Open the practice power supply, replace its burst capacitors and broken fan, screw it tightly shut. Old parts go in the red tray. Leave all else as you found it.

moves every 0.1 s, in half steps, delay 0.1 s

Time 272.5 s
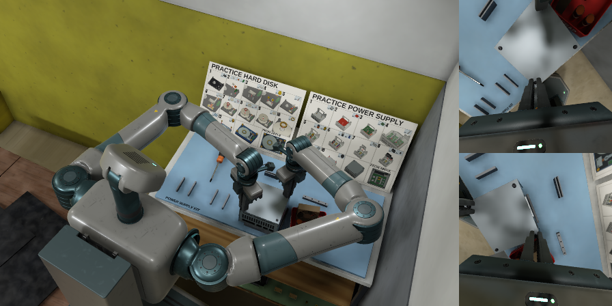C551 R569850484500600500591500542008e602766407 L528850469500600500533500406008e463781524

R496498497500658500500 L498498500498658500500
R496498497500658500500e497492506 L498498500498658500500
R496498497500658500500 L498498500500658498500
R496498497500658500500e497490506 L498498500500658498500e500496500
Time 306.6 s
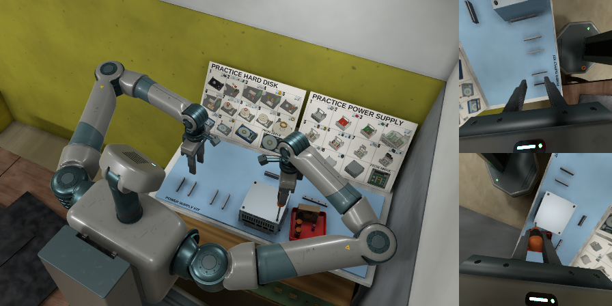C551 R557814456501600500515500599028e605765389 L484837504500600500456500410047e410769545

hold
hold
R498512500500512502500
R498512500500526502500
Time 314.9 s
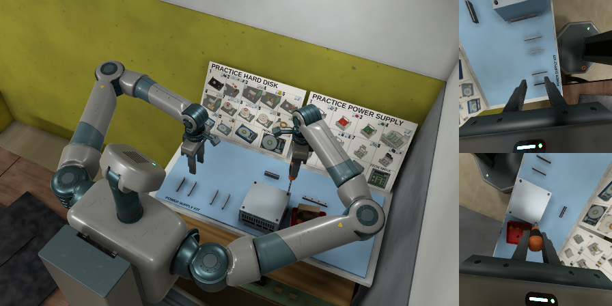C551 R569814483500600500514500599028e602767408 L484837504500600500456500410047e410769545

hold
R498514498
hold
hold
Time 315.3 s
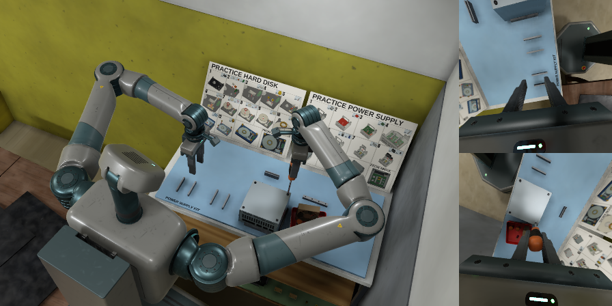C551 R569814483500600500514500599028e602767408 L484837504500600500456500410047e410769545

R498512498500512500500
R498512498500526500500
R498512498500546500500e500498498
R498512500500560500500
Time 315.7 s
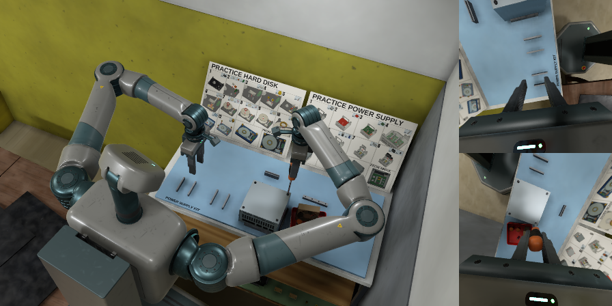C551 R569814483500600500525500597028e602767407 L484837504500600500456500410047e410769545

R498512500500570500500
R498510498500576500500
R498510498500578500500
R498510498500578500500
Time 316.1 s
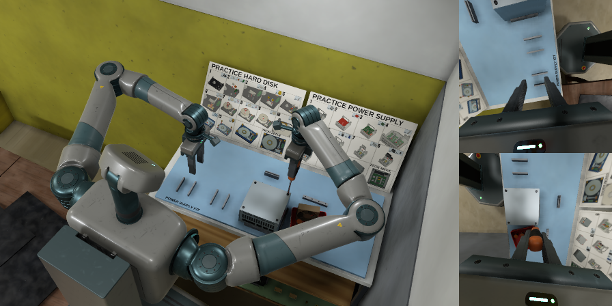C551 R569815483500600500559500580028e602766407 L484837504500600500456500410047e410769545

R498510498500578500500e500498498
R498510498500578500500e500496498
R498510498500580500500e500496498
R498510500500580500500e500498500
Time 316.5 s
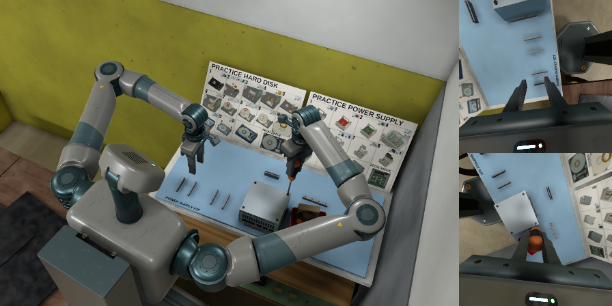C551 R569815483500600500587500550028e602764407 L484837504500600500456500410047e410769545

R498510500500580500500e500500500
R498510500500580500500e500500500
R498510500500580500500e500500500
R498510500500580500500e500498500
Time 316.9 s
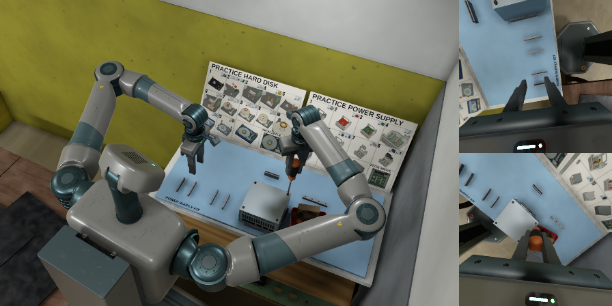C551 R569815483500600500599500510028e602763407 L484837504500600500456500410047e410769545

R498510500500580500500e500496498
R498510500500578500500
R498510500500566500500
R498510498500550500500
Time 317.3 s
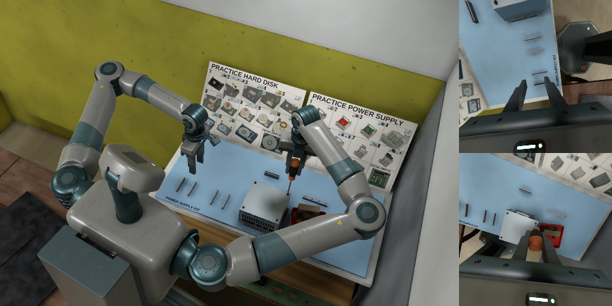C551 R568815483500600500596500471028e601762407 L484837504500600500456500410047e410769545

R500510498500538500500
R500510498500532500500
R500510498500532500500
R498510498500532500500
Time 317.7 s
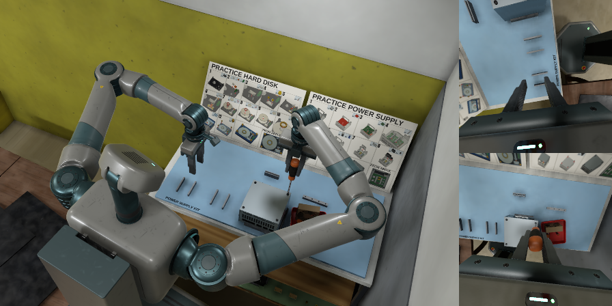C551 R569815483500600500589500455028e601761406 L484837504500600500456500410047e410769545

R498510498500530500500
R498510498500530500500
R500510500500530500500
R500510500500530500500
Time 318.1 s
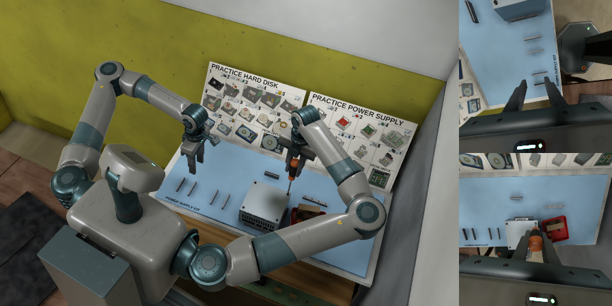C551 R568815483500600500582500443028e601761406 L484837504500600500456500410047e410769545

R500510500500530500500
R498510498500532500500
R498510498500532500500
R498510498500532500500
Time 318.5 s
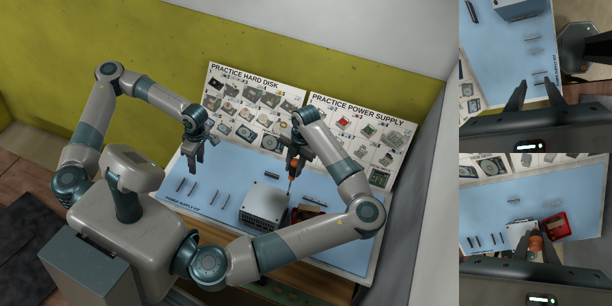C551 R568815483500600500574500432028e601761406 L484837504500600500456500410047e410769545

R498498500500500500500
hold
hold
hold
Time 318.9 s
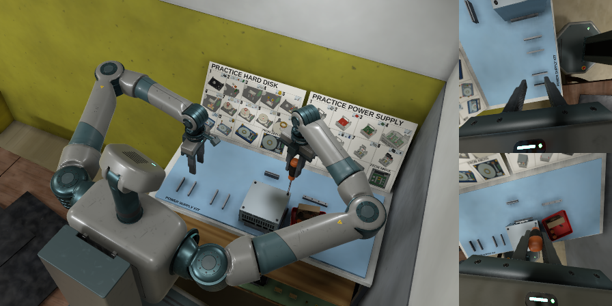C551 R569815484500600500573500432028e601761407 L484837504500600500456500410047e410769545

hold
R498496498
R496482497500498500500
R494468499500492500500
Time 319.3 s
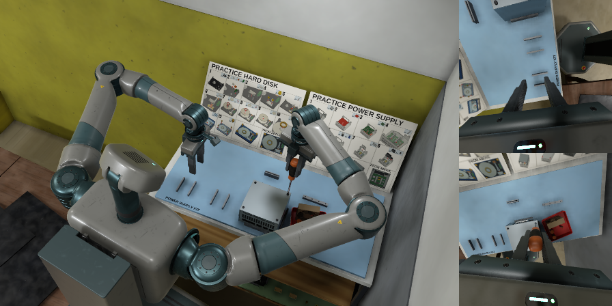C551 R569814484500600500574500433028e601761407 L484837504500600500456500410047e410769545

R488466502500480500500
R481476505500466498500
R475490506500448498500
R468496509500432500500
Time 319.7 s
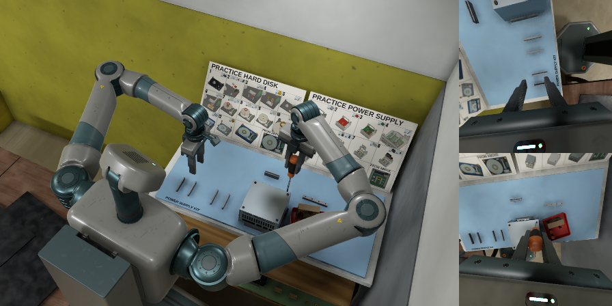C551 R566810484501600500583500444028e601759408 L484837504500600500456500410047e410769545

R462500510500416500500e491504529
R453500513500402500500e488504537
R445500515500386500500e487506540
R439500516500374500500e484510548
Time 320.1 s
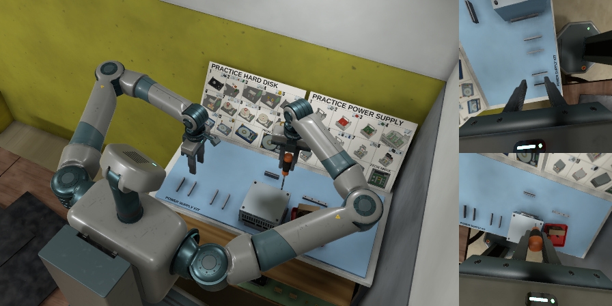C551 R560811486500600500600500491028e599760413 L484837504500600500456500410047e410769545

R436500518500364500500e484512548
R436500518500362500500
R440500519500368500500
R445500515500378500500e480510547
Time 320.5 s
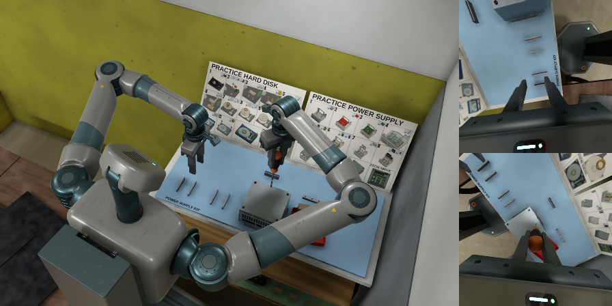C551 R551811489500600500581500559028e597762420 L484837504500600500456500410047e410769545

R449498514500392500500e480488537
R456500511500406500500e483484528
R462498508500422500500e484486526
R470498507502436500500e489498520
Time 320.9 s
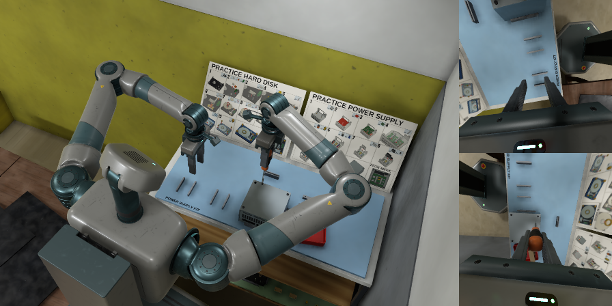C551 R544811492500600500538500592028e594760425 L484837504500600500456500410047e410768545

R477498504502452500500e491502517
R483500503500466500500
R490498500500480500500
hold
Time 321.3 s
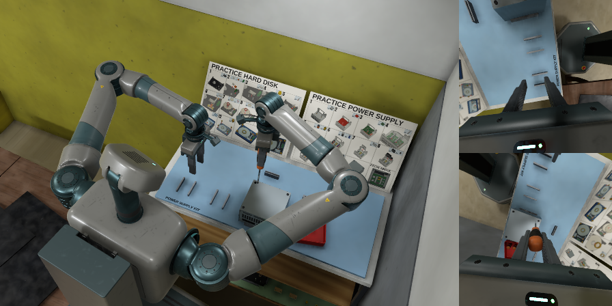C551 R541811493500600500516500599028e593760427 L484837504500600500456500410047e410769545

hold
hold
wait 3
R495502507
R491506517
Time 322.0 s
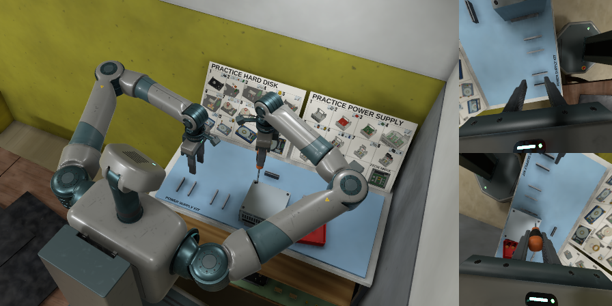C551 R541811493500600500515500599028e593760428 L484837504500600500456500410047e410769545

R489510520
R491510519
R494512511
R497514506
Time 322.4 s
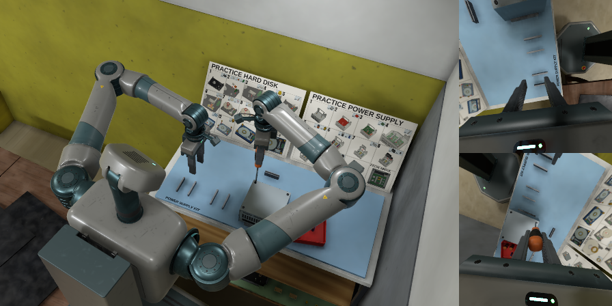C551 R540813496500600500515500599028e591761430 L484837504500600500456500410047e410769545

R498516500
R498516498
R498514500
hold
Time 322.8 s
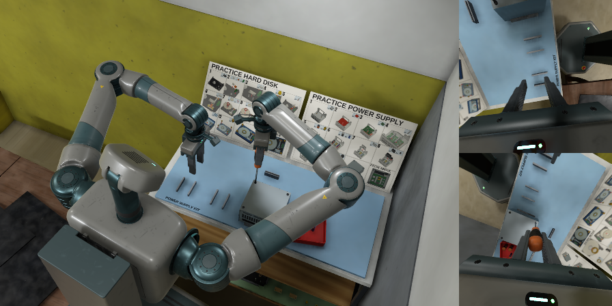C551 R539814496500600501515499599028e591762431 L484837504500600500456500410047e410769545

hold
hold
hold
hold
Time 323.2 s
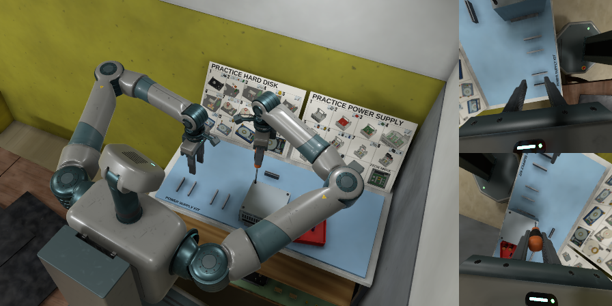C551 R539814496500600500515500599028e591762431 L484837504500600500456500410047e410769545

R498512498500512500500
R498512498500524500500
R498512498500544500500
R498512498500560500500
R498512498500570500500
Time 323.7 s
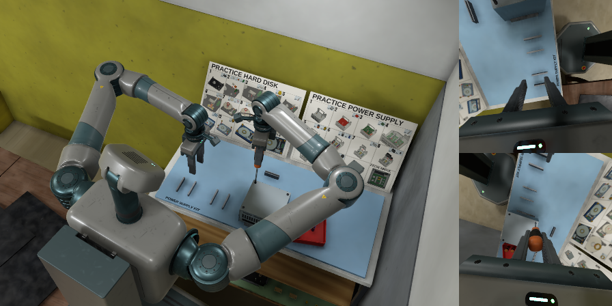C551 R539814496500600500529500596028e591762431 L484837504500600500456500410047e410769545

R498512498502576500500e501494496
R498512498502578500500e501492496
R498512498502578500500
R498512498500578500500
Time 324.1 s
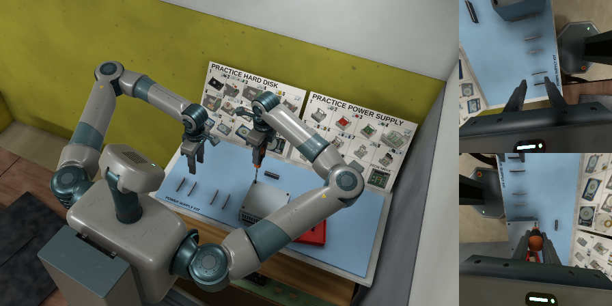C551 R539814496501600500564499577028e591759430 L484837504500600500456500410047e410769545

R498512500500578502500
R498512500500578502500
R498512500500578502500
R498512498502578500500e501494496
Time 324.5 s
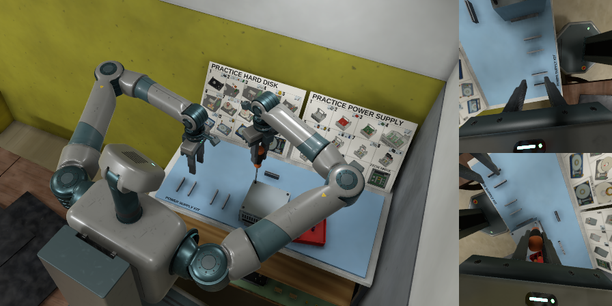C551 R539814496500600500589500545028e591758430 L484837504500600500456500410047e410769545

R498512498502578500500e501494496
R498510498502580500500e501490494
R498510500500580500500
R498510500500580500500
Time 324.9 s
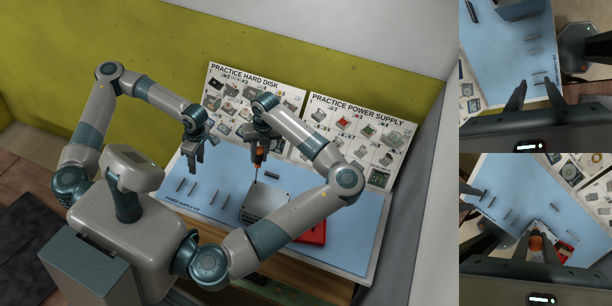C551 R539815496501600500600499505028e591756429 L484837504500600500456500410047e410769545

R498510500500580500500
R500510498502580500500
R500510498502580502500
R500510498502580502500
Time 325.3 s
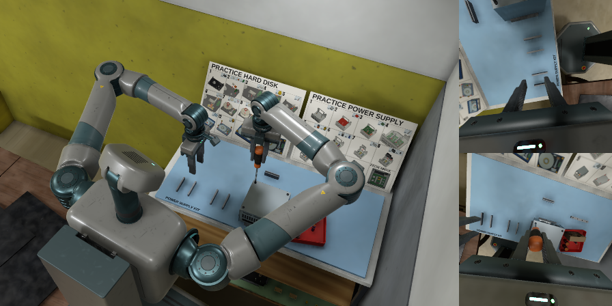C551 R539815496501600500593499464028e590754429 L484837504500600500456500410047e410769545

R500510500500578500500e498492500
R498510500500566500500e496490501
R498510500500550500500
R498510498500538500500
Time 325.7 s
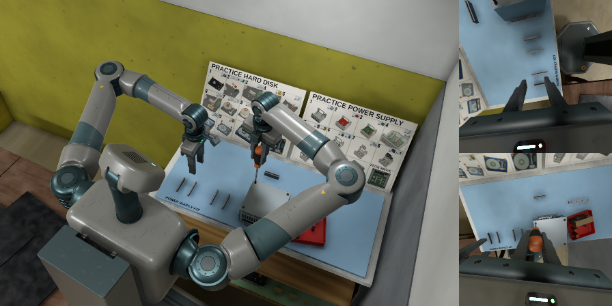C551 R539815496500600500574500432028e590752429 L484837504500600500456500410047e410769545

R500510498500532500500
R500510498500532500500
R500510498500530500500
R500510498500530500500
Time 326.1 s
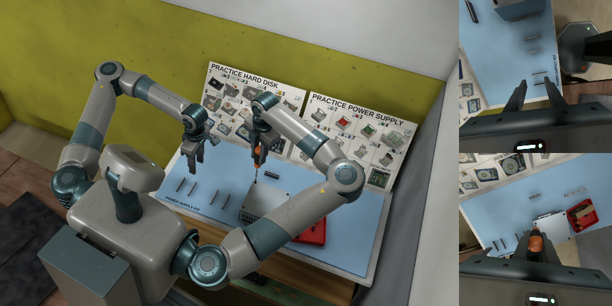C551 R539815496500600500562500421028e590751429 L484837504500600500456500410047e410769545

R500510498500530500500
R500510498500530500500
R500510498500530500500
R498510498500530500500
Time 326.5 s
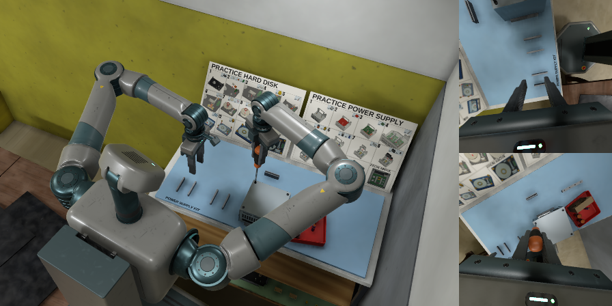C551 R539815496500600500551500414028e590751428 L484837504500600500456500410047e410769545

R498510498500532500500
R498510498500532500500
R500498500500498500500
hold
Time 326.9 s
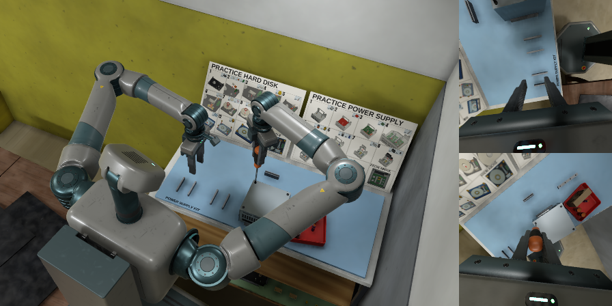C551 R539815496501600500538500408028e589750428 L484837504500600500456500410047e410769545

hold
R498498498
hold
R498496498
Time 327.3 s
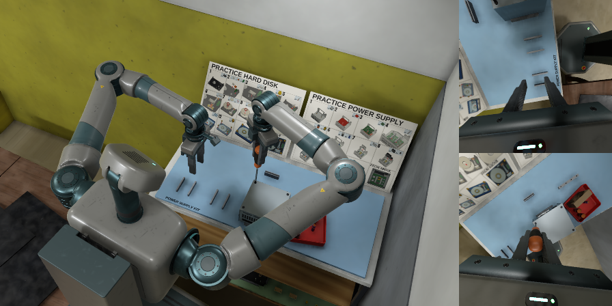C551 R539815496500600500544500410028e589751429 L484837504500600500456500410047e410769545

R498484498500498500500
R499468496500494500500
R495466491500482500500
R492476487500466500500
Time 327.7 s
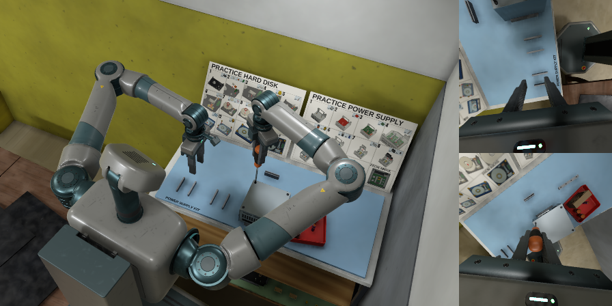C551 R539812496500600500545500411028e589749428 L484837504500600500456500410047e410768545

R491490480500450500500
R490498476500434500500
R489500470500418500500e510514491
R485500465500404500500e510514491
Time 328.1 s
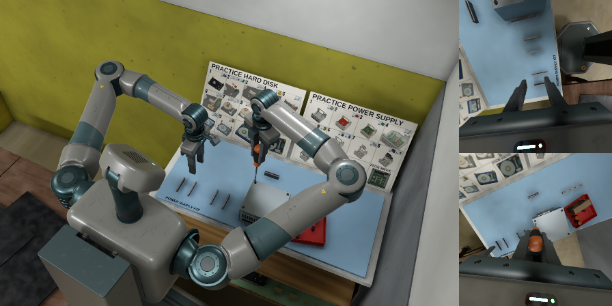C551 R538810494500600500567500426028e590751427 L484837504500600500456500410047e410769545

R482498459500390500500e510514489
R479500454500376500500
R480500450500364500500
R478502448498358498500
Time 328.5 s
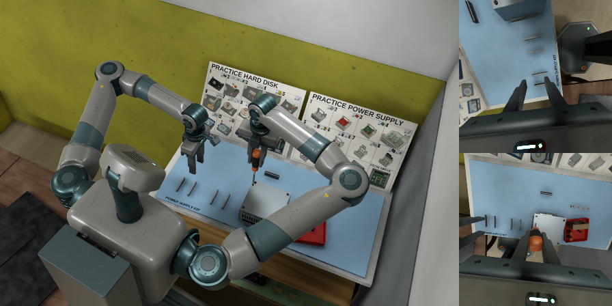C551 R535811488500600501597500477028e592753425 L484837504500600500456500410047e410769545

R478500448498356498500
R478502450498358498500e509524495
R479500452498366500500
R481500456500376500500
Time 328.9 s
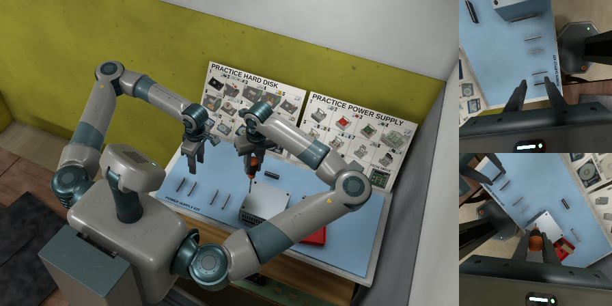C551 R532811480501600501586499551028e594757423 L484837504500600500456500410047e410769545

R484500461500392500500
R487500466500406500500
R488500472498422500500
R490500476498434500500
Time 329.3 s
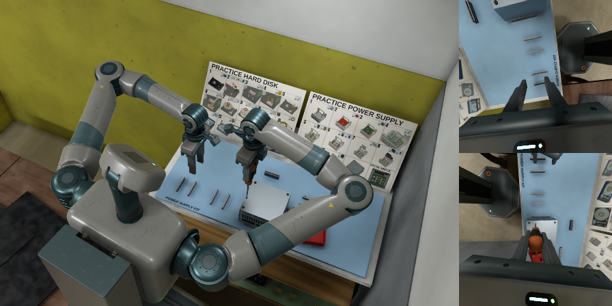C551 R530811474500600501543499590028e595760423 L484837504500600500456500410047e410769545

R491498482500450500500
R492498487500464500500
hold
R497498495500490500500
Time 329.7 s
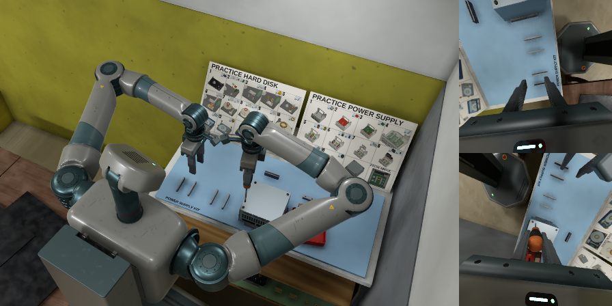C551 R529811471500600501517499599028e596762423 L484837504500600500456500410047e410769545

hold
hold
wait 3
R494504489
R491508480
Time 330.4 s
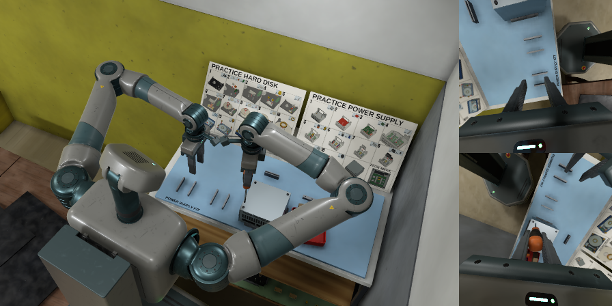C551 R529811471500600500514500599028e596762423 L484837504500600500456500410047e410769545

R491514480
R494518487
R497520493498502500500
R497520495
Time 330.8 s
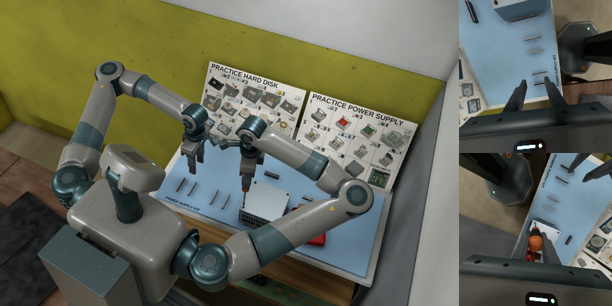C551 R528814469500600501514499599028e596764422 L484837504500600500456500410047e410769545

hold
R498514498
hold
hold
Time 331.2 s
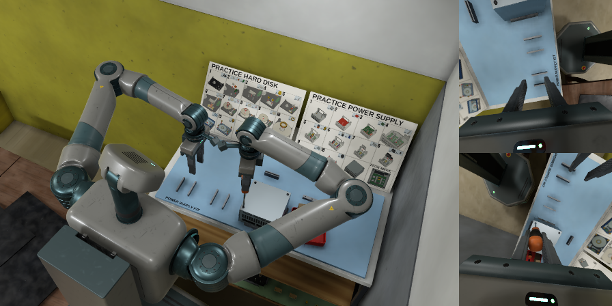C551 R527814469501600500515500599028e596764422 L484837504500600500456500410047e410769545

R500512498500510500500
R498510498500524500500
R498510498500544500500e501494496
R498510498500560500500e501490494
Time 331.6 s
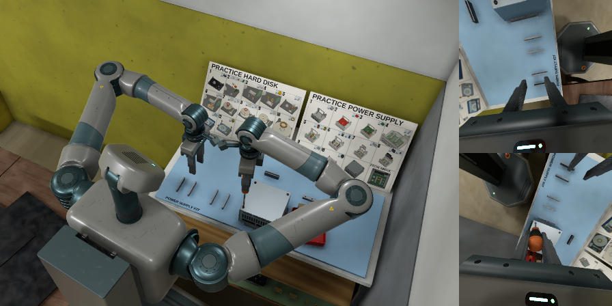C551 R527814469500600500522500598028e596763422 L484837504500600500456500410047e410769545

R498510498500572500500e501486492
R498510498500576500500
R498510498500578500500
R498510498500578500500
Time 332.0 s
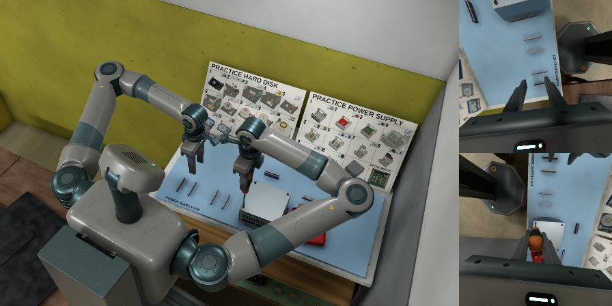C551 R527814469501600500555500583028e596760421 L484837504500600500456500410047e410769545

R498510498500578500500
R498510498500578500500
R498510498500578500500
R498510498500578500500
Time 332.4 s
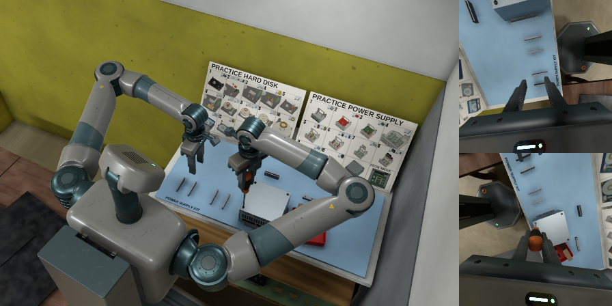C551 R527814469501600500584499554028e595757420 L484837504500600500456500410047e410769545

R498510498500580500500
R498510498500580500500
R500510498500580500500
R500510498500578500500e501488492
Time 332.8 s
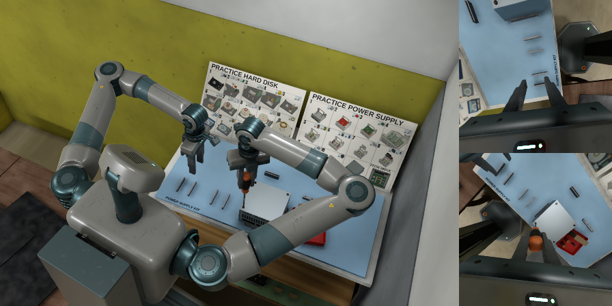C551 R527815469501600500599499514029e595755420 L484837504500600500456500410047e410769545

R500508498500578500500e501486492
R498508498500578500500e499484494
R498508498500578500500
R498508498500580500500
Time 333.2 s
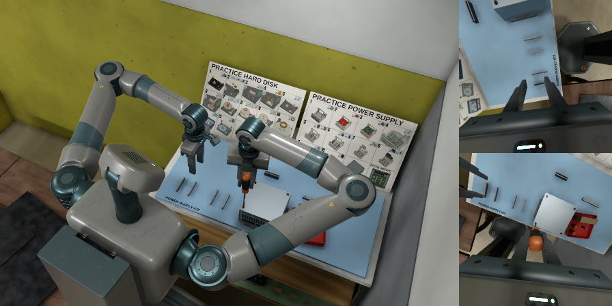C551 R527815469500600500596500474028e595752418 L484837504500600500456500410047e410769545

R498508498500580500500
R498508498500580500500
R498508498500580500500
R498508500500578500500
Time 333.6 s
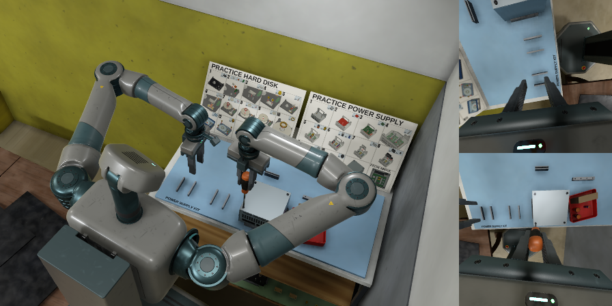C551 R527815469500600500578500437028e594749418 L484837504500600500456500410047e410769545

R500508500500566500500
R500508500500550500500
R500508498500538500500
R500508498500534500500
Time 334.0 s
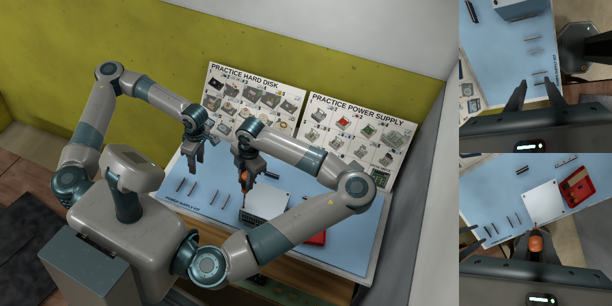C551 R527815469501600500554500416028e594748417 L484837504500600500456500410047e410769545

R500508498500532500500
R500508498500530500500
R498508498500530500500
R498508498500530500500
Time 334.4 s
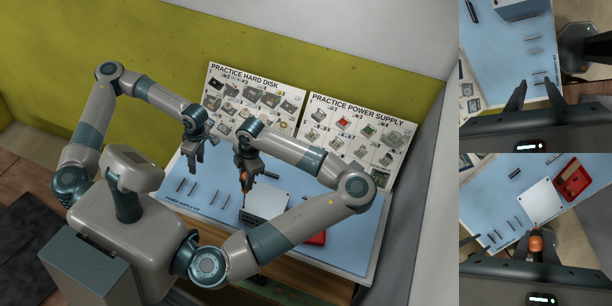C551 R527815469500600500541500409028e594747417 L484837504500600500456500410047e410769545

R498508498500530500500
R500508498500530500500
R500508498500530500500e498494498
R500508500500532500500
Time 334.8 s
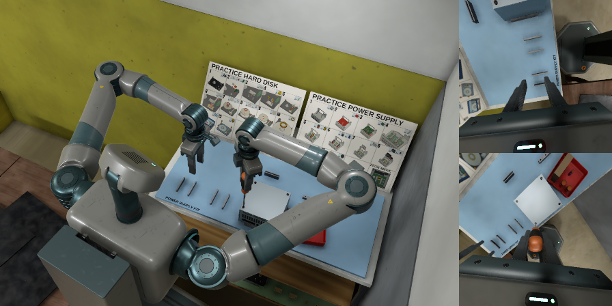C551 R527815469501600500528500404028e594746417 L484837504500600500456500410047e410769545

R500508500500532500500
R498498498500496500500
hold
hold
